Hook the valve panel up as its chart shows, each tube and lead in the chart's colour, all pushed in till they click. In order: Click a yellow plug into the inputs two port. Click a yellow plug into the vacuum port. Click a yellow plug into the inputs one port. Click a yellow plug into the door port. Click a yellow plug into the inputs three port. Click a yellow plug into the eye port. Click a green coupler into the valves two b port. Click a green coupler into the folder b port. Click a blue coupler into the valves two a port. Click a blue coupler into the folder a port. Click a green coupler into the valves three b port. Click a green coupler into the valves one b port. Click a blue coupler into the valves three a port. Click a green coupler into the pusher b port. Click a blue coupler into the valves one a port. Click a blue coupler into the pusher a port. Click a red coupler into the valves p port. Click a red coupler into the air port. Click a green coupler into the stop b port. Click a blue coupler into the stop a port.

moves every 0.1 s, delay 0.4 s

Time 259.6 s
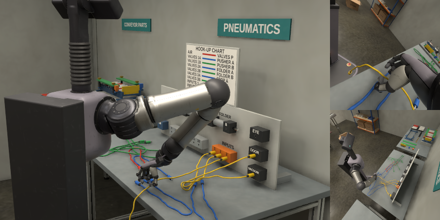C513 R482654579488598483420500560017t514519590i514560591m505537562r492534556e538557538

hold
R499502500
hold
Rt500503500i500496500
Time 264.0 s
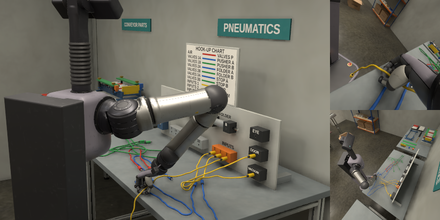C513 R480661579488598483419500559000t514534590i516540591m506537553r491536547e538561542

hold
hold
hold
hold
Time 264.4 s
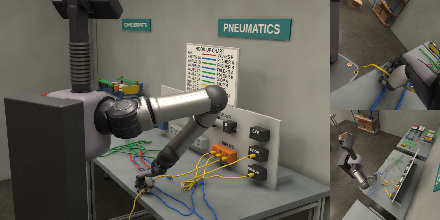C513 R480661579488598483419500559000t514534590i516540591m506537553r491536547e538561542

hold
hold
hold
hold
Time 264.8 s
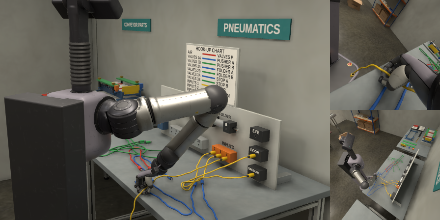C513 R480661579488598483419500559000t514534590i516540591m506537553r491536547e538561542

hold
hold
hold
hold
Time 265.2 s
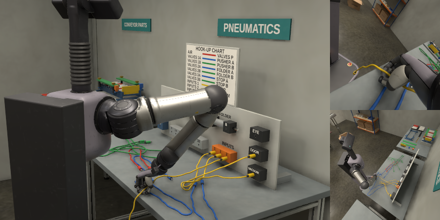C513 R480661579488598483419500559000t514534590i516540591m506537553r491536547e538561542

hold
hold
hold
hold
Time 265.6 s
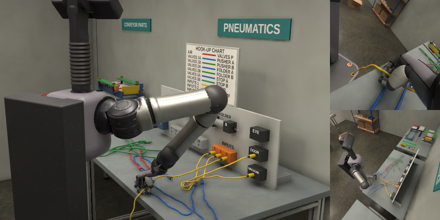C513 R480661579488598483419500559000t514534590i516540591m506537553r491536547e538561542

hold
hold
hold
hold
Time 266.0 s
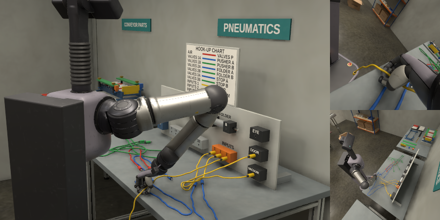C513 R480661579488598483419500559000t514534590i516540591m506537553r491536547e538561542

hold
hold
hold
hold
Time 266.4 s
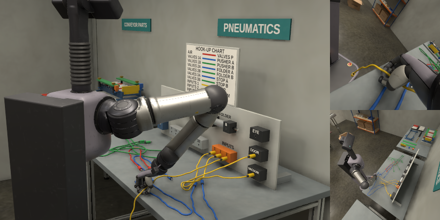C513 R480661579488598483419500559000t514534590i516540591m506537553r491536547e538561542

hold
hold
hold
hold
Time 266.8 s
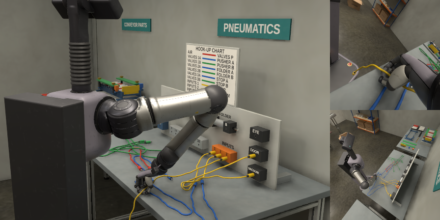C513 R480661579488598483419500559000t514534590i516540591m506537553r491536547e538561542

hold
hold
hold
hold
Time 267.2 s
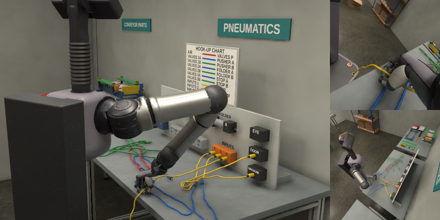C513 R480661579488598483419500559000t514534590i516540591m506537553r491536547e538561542

hold
hold
hold
hold
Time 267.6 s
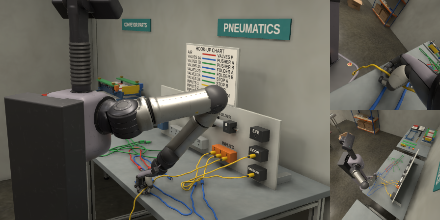C513 R480661579488598483419500559000t514534590i516540591m506537553r491536547e538561542

hold
hold
hold
R499496500
